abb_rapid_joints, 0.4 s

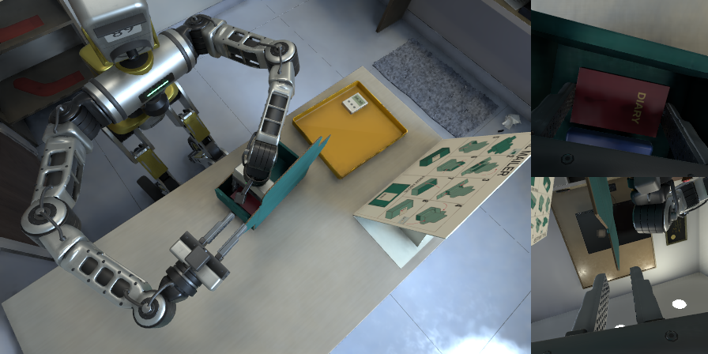R joints 108 38 -106 53 13 79 95, 563 -141 251, -2 100 0, -100 -2 0, 24. L joints 105 12 -99 75 -68 76 -28, 491 -29 17, 0 -24 -97, -100 -2 0, 89. Torso joints 237. Base. Camera 685 -224 854, -23 31 -92, 73 68 5
T_ROB_R: MoveAbsJ [108.2,38.5,-106.1,52.6,13.1,78.7,94.8], vmax, fine, tool0;
T_ROB_R: g_MoveTo 23.9;
T_ROB_L: MoveAbsJ [104.8,12.1,-98.9,75.2,-68.0,76.0,-28.1], vmax, fine, tool0;
T_ROB_L: g_MoveTo 89.4;
Set_torso [237.1];
Set_base [0.0,0.0,0.0];

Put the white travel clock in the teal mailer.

T_ROB_R: MoveAbsJ [108.2,38.6,-106.1,52.7,13.1,78.7,94.8], vmax, fine, tool0;
T_ROB_L: MoveAbsJ [108.0,11.7,-96.6,73.2,-65.7,80.1,-28.5], vmax, fine, tool0;
T_ROB_L: g_MoveTo 101.9;
